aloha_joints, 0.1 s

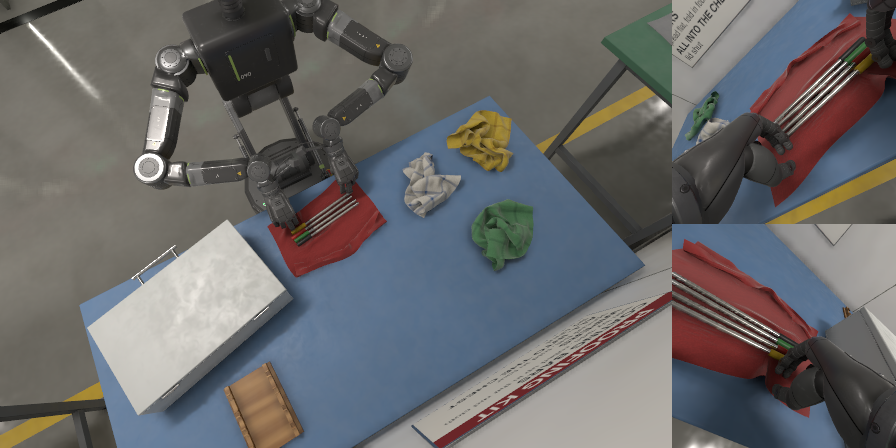R joints 74 39 -86 108 38 -75 74, 513 -124 866, 1 0 -100, 100 0 1, 15, tips 15 32 125, 24 61 125, 7 64 126, -10 40 66, -21 39 60. L joints 78 34 -92 111 38 -80 84, 485 86 865, 0 1 -100, -100 -1 0, 15, tips 15 -32 124, 24 -62 125, 6 -63 125, -10 -40 66, -22 -39 60. Torso joints 286. Base. Camera 1054 -152 2019, -36 12 -92, 46 88 -6
[1.355, 0.589, -1.601, 1.934, 0.656, -1.388, 1.462, 0.15, 0.015, -0.032, 0.124, 0.024, -0.062, 0.125, 0.006, -0.063, 0.125, -0.010, -0.040, 0.066, -0.022, -0.039, 0.060, 1.290, 0.675, -1.499, 1.877, 0.658, -1.307, 1.297, 0.16, 0.015, 0.032, 0.125, 0.024, 0.061, 0.125, 0.007, 0.064, 0.126, -0.010, 0.040, 0.066, -0.021, 0.039, 0.060, 0.286, 0.000, 0.000, 0.000]

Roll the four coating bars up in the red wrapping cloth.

[1.351, 0.591, -1.602, 1.946, 0.654, -1.396, 1.469, 0.15, 0.015, -0.032, 0.124, 0.024, -0.061, 0.125, 0.006, -0.063, 0.125, -0.010, -0.040, 0.066, -0.021, -0.039, 0.060, 1.283, 0.685, -1.500, 1.903, 0.654, -1.319, 1.309, 0.16, 0.015, 0.032, 0.125, 0.024, 0.061, 0.125, 0.007, 0.063, 0.126, -0.010, 0.041, 0.066, -0.021, 0.039, 0.060, 0.286, 0.000, 0.000, 0.000]
